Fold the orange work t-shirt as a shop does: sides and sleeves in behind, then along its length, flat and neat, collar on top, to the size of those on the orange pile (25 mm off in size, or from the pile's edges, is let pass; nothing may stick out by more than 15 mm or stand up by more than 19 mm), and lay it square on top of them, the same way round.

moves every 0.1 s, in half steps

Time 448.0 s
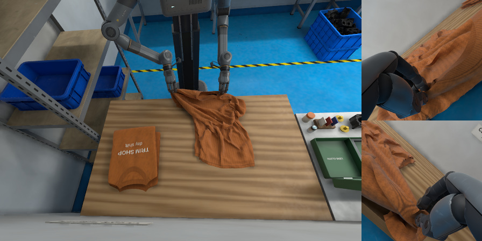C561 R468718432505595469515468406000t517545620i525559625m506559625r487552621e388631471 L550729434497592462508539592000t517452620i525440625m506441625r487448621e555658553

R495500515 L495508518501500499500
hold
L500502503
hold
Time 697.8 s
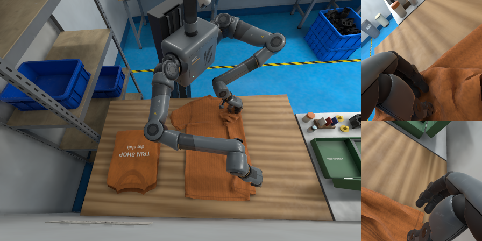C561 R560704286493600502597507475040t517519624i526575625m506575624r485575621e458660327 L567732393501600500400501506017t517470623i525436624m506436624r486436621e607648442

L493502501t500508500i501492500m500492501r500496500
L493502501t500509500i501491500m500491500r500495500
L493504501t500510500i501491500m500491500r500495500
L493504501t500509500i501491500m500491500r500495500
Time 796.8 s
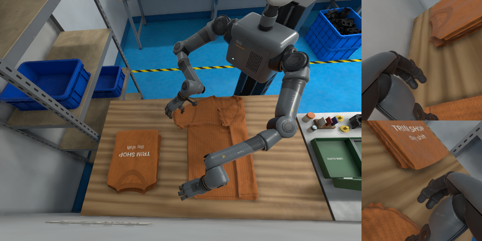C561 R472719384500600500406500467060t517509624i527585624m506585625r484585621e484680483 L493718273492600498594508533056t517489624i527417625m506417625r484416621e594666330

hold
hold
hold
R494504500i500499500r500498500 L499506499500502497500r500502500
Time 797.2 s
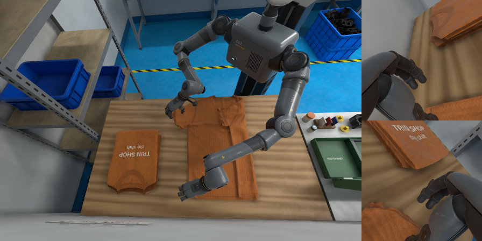C561 R472720384500600500406500467060t517509624i527585624m506585625r484585621e484680483 L493718272492600497594509533056t517489624i527417625m506417625r484416621e593666331

R490512498t500506500i500496500m500498500r500496500 L494516497500504494500t500495500i500503500m500502500r500504500
R489520500t500502500i500497500r500498500e499498501 L492522494500506492500t500499500i500502500r500502500
R487522501500500497500t500506500i500496500m500498500r500496500 L492524494502506490500t500495500i500503500m500502500r500504500
R486522499t501518497i499490499m500494499 L491524490503506492500t501482497i499510499m500506499
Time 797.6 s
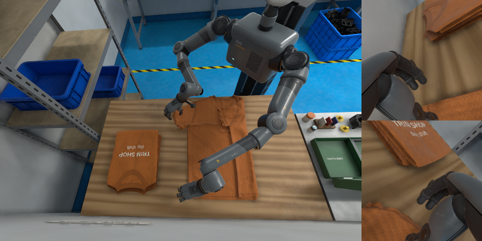C561 R469724384501600500406501467052t517514624i527580624m506583625r484581621e484680483 L491724271498600499596502529049t517485624i527420625m506419625r484420621e584664334

R487522498t500504500i500496500m500495500r500496500 L495522494502506493500t500496500i500504500m500505500r500504500
R489518500t500502500i500498500m500498500 L497512500500504494500t500494499i500505499e440466536
R492514500t499493501i500502501m500498501 L501502499t499507501i500498500e471478519
R496508498m500499500 Le493492507
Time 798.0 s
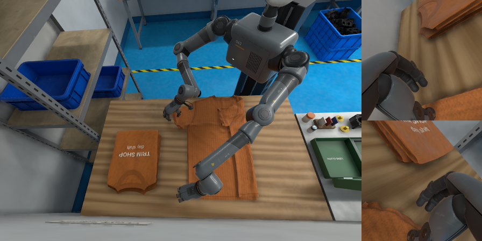C561 R467728384501600500406501467044t517518623i526577625m506578625r485578621e484681484 L491725271501600500596499527039t517480623i526425624m506423625r485423621e570658341

Rt500497500 L503500500500500500500
R500500500501500499500
hold
hold
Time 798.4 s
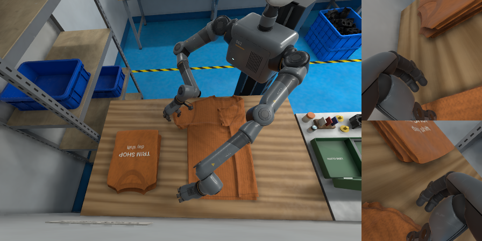C561 R467728384502600501406502467045t517516623i526577625m506578624r485578621e484681483 L491726270501600500596499526043t516483624i526424624m506423625r485423621e570658341

R501502501 L501502501
R501518501
R501532501499500499500
R501524501
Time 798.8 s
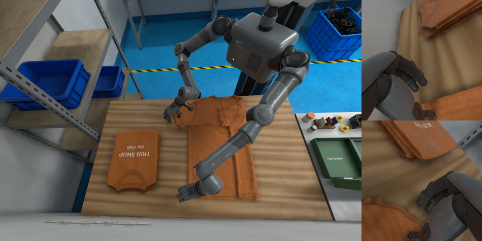C561 R467732384503600501406503467045t517516623i526577625m506578624r485578621e485682483 L491726270501600500596499527043t516483624i526424624m506423625r485423621e570658341

hold
R500500500
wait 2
L500502500
hold
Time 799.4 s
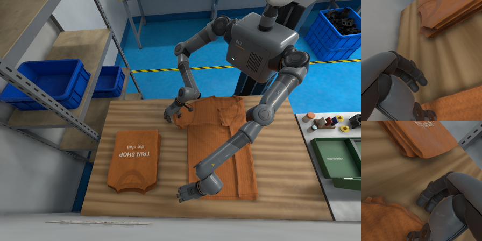C561 R467732384503600500406503467045t517516623i526577625m506578624r485578621e485683484 L491726271501600500596499527043t516483624i526424624m506423625r485423621e570658341

R501500501 L501500501
Le488490508 B501500500
R503500503 L501498501e475484517
L501498501 B502500500
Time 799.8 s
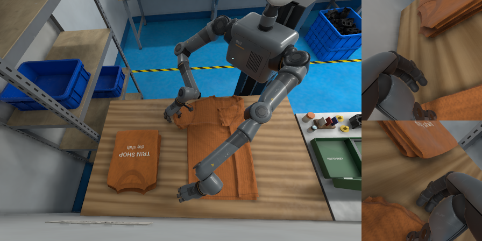C561 R467732384503600500406503467045t517516623i526577625m506578624r485578621e485682484 L491726270501600500596500527043t516483624i526424624m506423625r485423621e568656343

R503500503
L503498500 B502500500
R504498502 L504500502
R503498503 L503498503 B502500500
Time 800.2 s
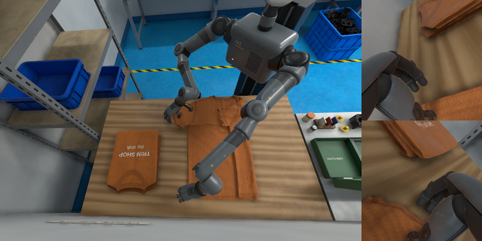C561 R467732384503600500406503467045t517516623i526577625m506578624r485578621e485683484 L491726270500600500596500527043t516483624i526424624m506423625r485423621e564655345

R503500503 L503500503
R501500501 L503500503 B502500500
R503500503
L503498500
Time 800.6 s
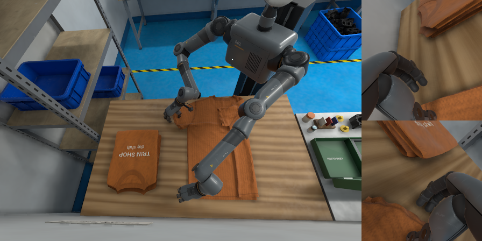C561 R467732384503600500406503467045t517516623i526577625m506578624r485578621e484683484 L491726270501600500596500527043t516483624i526424624m506423625r485423621e562654346

R501500501 L503498503 B501500500
R503500503
B502500500
L501502501
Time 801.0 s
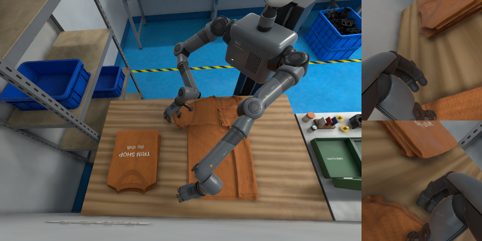C561 R467732384503600500406503467045t517516623i526577625m506578624r485578621e484683484 L491726271501600500596500527043t516483624i526424624m506423625r485423621e560653346

hold
hold
hold
hold
hold
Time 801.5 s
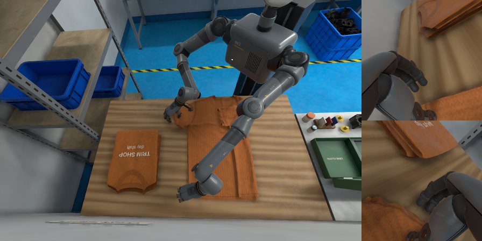C561 R467732384503600500406503467045t517516623i526577625m506578624r485578621e484683484 L491726271501600500596499527043t516483624i526424624m506423625r485423621e560653347

hold
hold
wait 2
Le502490496
L500498500
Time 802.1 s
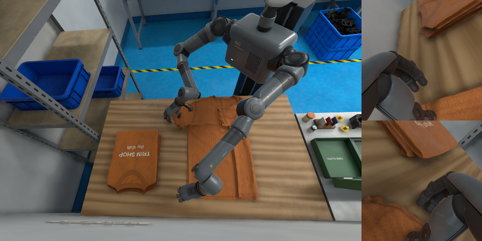C561 R467732384503600500406503467045t517516623i526577625m506578624r485578621e484683484 L491726271500600500596500527043t516483624i526424624m506423625r485423621e560652346

Le503490492
hold
L501500499
Le506496492
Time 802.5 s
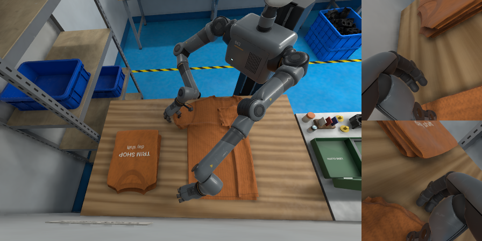C561 R467732384503600500406503467045t517516623i526577625m506578624r485578621e484683484 L491726270501600500596499526043t516483624i526424624m506423625r485423621e560651345

L499498499
hold
L501498499e506494495
Le507492493
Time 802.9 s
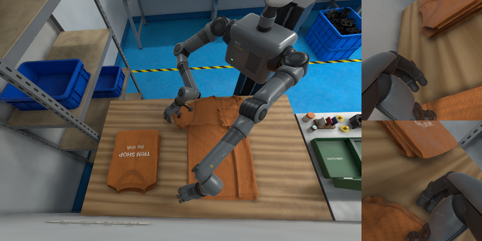C561 R467732384503600500406503467045t517516623i526577625m506578624r485578621e484683484 L491726270501600500596499526043t516483624i526424624m506423625r485423621e562650344

hold
L500500500e507500496
Le510502493
L501500499
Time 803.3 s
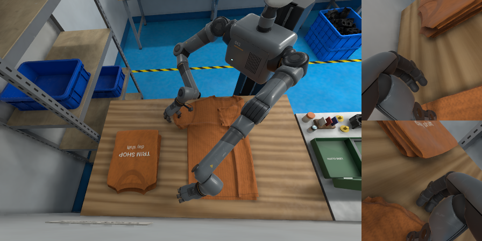C561 R467732384503600500406503467045t517516623i526577625m506578624r485578621e484683484 L491726271501600500597499526043t516483624i526424624m506423625r485423621e563650342

Le504500499
Le506502497
L500500500499498501500e507506493
L500500500e504510496
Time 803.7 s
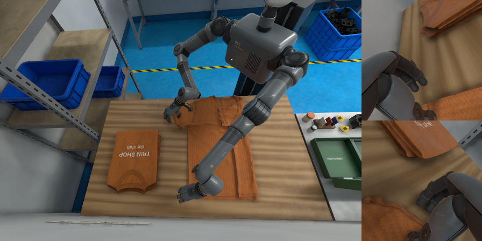C561 R467732384503600500406503467045t517516623i526577625m506578624r485578621e484683484 L490726271500600500596500526043t516483624i526424624m506423625r485423621e564651341

L490488504499502501500e491526517
L495482510e471552545
L523496517502500496500e464560568
L547514522503496494500e467556568
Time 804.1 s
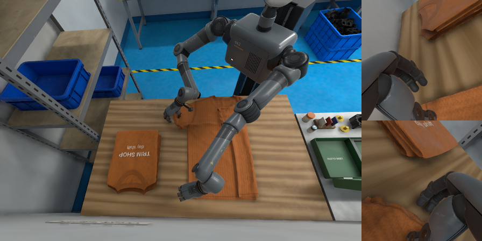C561 R467733384503600500406503467045t517516623i526577625m506578624r485578621e484683484 L491724273500600500597500526043t516483624i526424624m506423625r485423621e560660350

L539506522
L526498517501500499500
L515498513
hold
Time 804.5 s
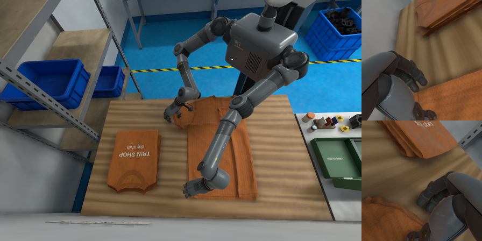C561 R467732384503600500406503467045t517516623i526577625m506578624r485578621e484683484 L498725276501600501596499526043t516483624i526424624m506423625r485423621e556667359

hold
hold
hold
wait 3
L499500499
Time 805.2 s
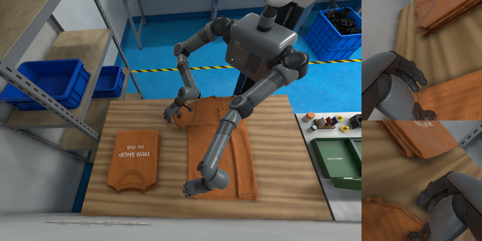C561 R467732384503600500406503467045t517516623i526577625m506578624r485578621e484683484 L498725276502600501596498526043t516483624i526424624m506423625r485423621e556667359

hold
hold
hold
R504500504 B502500500
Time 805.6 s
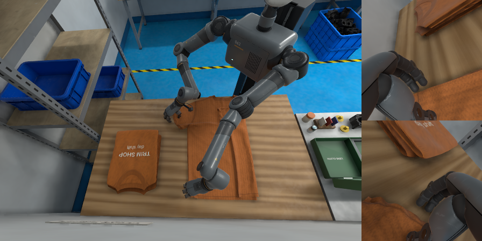C561 R467732384503600500406503467045t517516623i526577625m506578624r485578621e484683484 L498725276502600501596498526043t516483624i526424624m506423625r485423621e556667359

R510500507 B505500500
R512500510 B509500500
R515500513 B511500500
R515500513 B512500500
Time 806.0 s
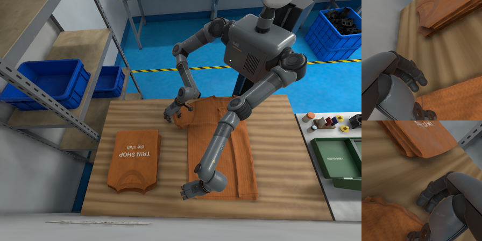C561 R467732384503600500406503467045t517516623i526577625m506578624r485578621e482683484 L494725274502600501596498526043t516483624i526424624m506423625r485423621e554667356

R516500512 B510500500
R514500512 L501498501 B508500500
B505500500
R503498503
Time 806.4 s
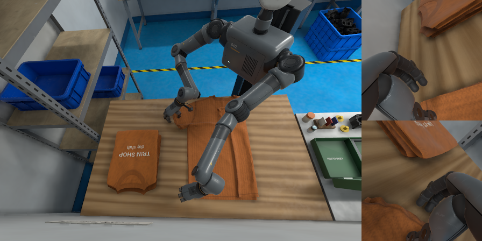C561 R467732384503600500406503467045t517516623i526577625m506578624r485578621e480684483 L492725272502600501596498526043t516483624i526424624m506423625r485423621e551667354

hold
hold
hold
hold
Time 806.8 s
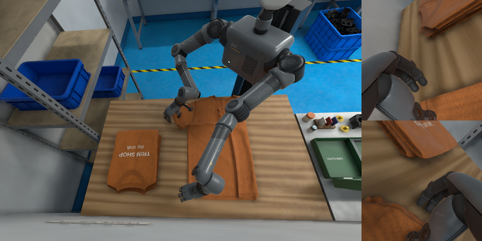C561 R467732384503600500406503467045t517516623i526577625m506578624r485578621e480684483 L492725272502600501596498526043t516483624i526424624m506423625r485423621e551667354

L497504497
R501498499 L496508496
R501498499501500501500 L495512494500502500500e511502485
L492514494e514502482
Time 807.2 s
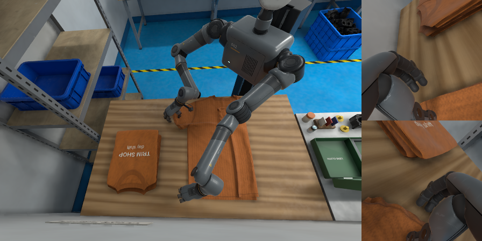C561 R467732384502600501406502467045t517516623i526577625m506578624r485578621e480684483 L491726271502600501597498526043t516483624i526424624m506423625r485423621e552667352

L495516494e511498482
R500500500 L496512496499502499500e508496485
L496512498
L499514499500500500500
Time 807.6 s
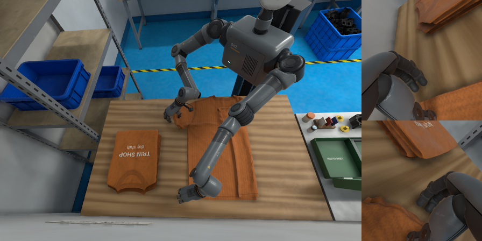C561 R467732384502600501406502467045t517516623i526577625m506578624r485578621e480684483 L490730270503600500597497525043t516483624i526424624m506423625r485423621e554666349

L500514500
L501508499
L500504500
hold
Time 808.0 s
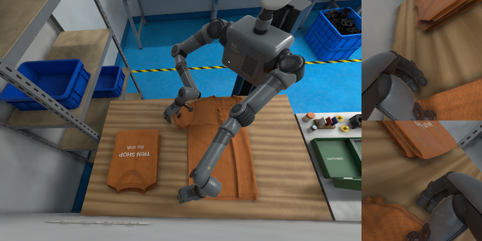C561 R467732384502600501406502467045t517516623i526577625m506578624r485578621e480684483 L490732270503600501597497525043t516483624i526424624m506423625r485423621e555666348

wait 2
R500502500 L500502500
R500506500499500499500 L503506500
R501508499 L503508500
R500508500 L500506500
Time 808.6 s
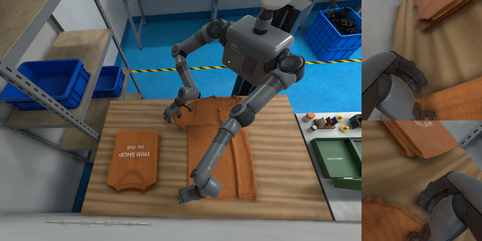C561 R467733384503600500406503467045t517516623i526577625m506578624r485578621e480684483 L491733270503600501597497525043t516483624i526424624m506423625r485423621e555666348

R503508500i500501500 L500506500
L500508500
L500510500
R500508500 L500510500
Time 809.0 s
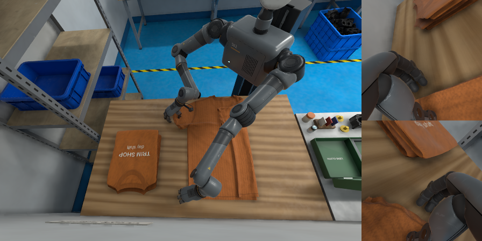C561 R467733384502600500406502467046t517516623i526577625m506578624r485578621e480684483 L491733270502600500597498525043t517483624i526424624m506424624r485423621e555666347

R500510500
Li500500501
hold
Ri500501500 Lt501499500
Li500499500
Rt500501501m500499501
hold
R500508500 Lm500501500
R500508500504500499500
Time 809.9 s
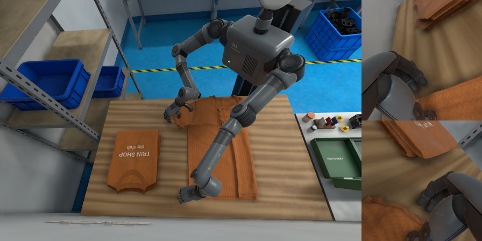C561 R467733384502600500406502467045t517516624i526578625m506578625r485578621e480684483 L491733270502600500597498525043t517483624i526424625m506423625r485423621e556666347

R503508500t500502499m500499500r500495500 L501510501t500497500i500501500r500505500
R507510502t500509498i500496499m500497499r501493500 L503510503t500490498i500505499m500503499r501506500
R508508503t501520496i499490499m500494499 L504510502t501479496i499511498m500506499
R508508503t503531491i499481497m500491498 L506510503t503468491i498519496m500510498r500503500
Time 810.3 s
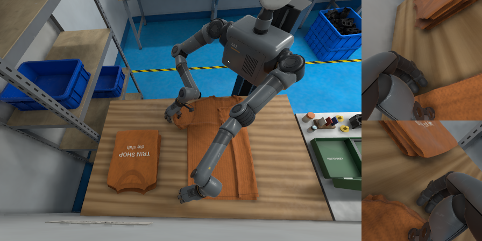C561 R467733384502600501406502467039t517521623i526578624m506576624r485573621e480684483 L491733270502600500597498525036t517478623i526425624m506425624r485428621e555667348

Rt503528491i498481497m500490498r500498500 L507508502t503473491i499517496m500509498r500503500
R504506502t502522491i499483495m500489497r500495500 L506506503501500499500t502483494i499512497m500509498r501506500
R507504502t500507498i499492498m500492499r501493500 L504506502t500498500i500505500m500505500r501507500
R507506502t500501501i500495499m500496500r501493500 L504506502501500499500t499505503i500502501m500501501r501506500
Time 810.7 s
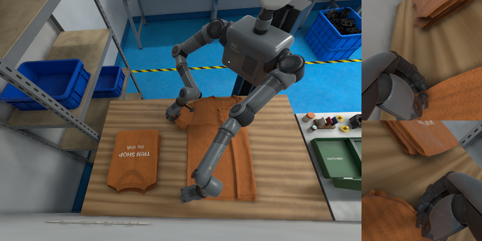C561 R469734384502600501406502467000t519548616i525562622m506562621r486567621e480685483 L492734270502600501597498525000t519455618i525439622m506437622r486434621e555668349

R506506503500500497500t500498502m500499501r500495500 L506508503m500501502r500505500
R507508502t500495503i500496500m500500501r500496500 L507510502t499505503m500501501r500504500
R507508502t500495503i500497500r500497500 L507510502r500504500
R507508502t500496503r500497500 L507510505t500503502i500500501
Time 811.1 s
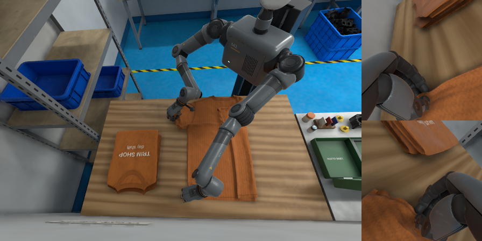C561 R469733385503600501406503467000t518544619i525560623m506562623r486561621e481685483 L493734271502600501597498525003t518459620i525441623m506438623r486440621e555669349

R507510502t500503499i500496499m500497500 L507510505t500498500i500503500m500502500
R507510502t500505499r500498500 L506510503t501494498i500505499m500504500r500501500
R508508503t501512495i499491498m500495499r500498500 L507510502t502486494i499510497m500506498r500502500
R508508503503500497500t502514494i499489497m500495499 L507510502t502486494i499510497m500506498
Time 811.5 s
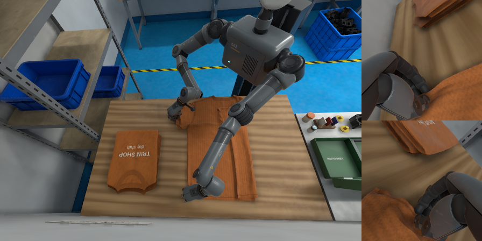C561 R470733385503600501406503467000t518545620i525559623m506559623r486559621e481685484 L494734271502600501597498525000t518458620i525442623m506440623r486442621e555670351

R507510502t503522488i499483494m500493497r500498500 L507510502500500497500t503477488i499516494m500508497
R507510502m500493497r500498500 Lt503476487i499517493m500509497r500501500
R508510503t504525485i498481492m500492496r500498500 L506510503t504472484i498519491m500510496r500502500
R508510503t505526485m500491497r500498500 L508510503t505471483i498520491m500511495
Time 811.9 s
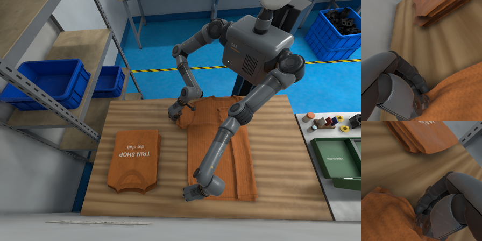C561 R471733385503600501405503467000t517546619i524558623m506557623r487556621e481685484 L494734271503600500597497525000t517457620i525442623m506441624r487444621e554670352

R508510503i498481492
R507508502t505526484m500490496 L506510500t505471483i498521491r500501500
Rt505527484i498480491r500499500 L504510502502500496500t505470483m500512495r500501500
Rm500489495r500498500
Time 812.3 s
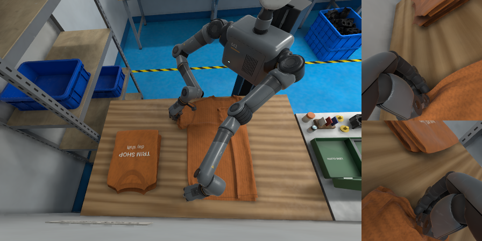C561 R472733386503600501406503467000t516547619i524556623m506558623r487555621e481685484 L495734271503600501597497525000t518457620i525442624m506441624r487446621e554671352

Li498522490r500501500
L504512502501502499500m500512495r500501500
R503510500
Ri498481491 Lt505469482r500501500
L503512500i498523490m500513494
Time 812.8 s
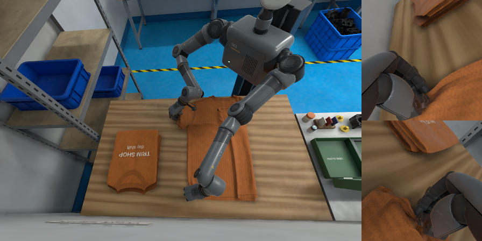C561 R472733386503600501406503467000t516548619i524555623m506558623r487553621e481685484 L495733271503600501597496525000t518457621i524442624m506441624r487447621e554670352

hold
Rm500488495
Lr500501500
Li498523489
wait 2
R503504500 L504506502500500500500
R503498500501498499500 L504502502
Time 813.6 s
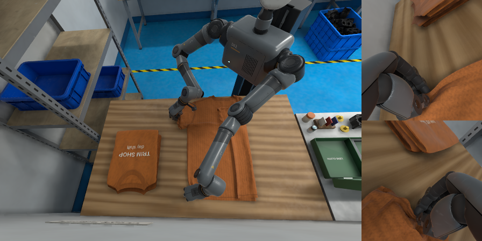C561 R472733386503600501406504467000t516548619i524555623m506558624r487553621e481685484 L495733271503600501597497525000t517457621i524443624m506442624r487448621e554671352

R501490501 L503494500500500500500
R501480501499500501500t506527484 L501488499499500501500
R501472501 L503482497e503508506
R504470502501502501500r500499500 L504482499498500504500e502512509
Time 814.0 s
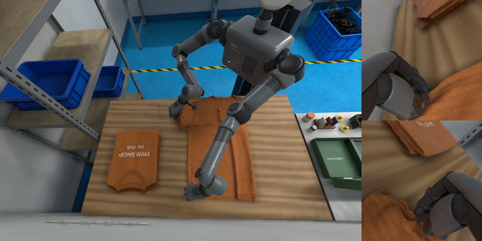C561 R472730386503600501406503467000t516548619i524555623m506558624r487553621e481685484 L496731271502600500597498525000t517457621i524443624m506442624r487448621e554672353

R507470502i498481491 L509482498500500506500e502512509
R508470500500502500500 L509482498e504510507
R506482500 L506490500500500503500e501506504
Ri498480490m500487494
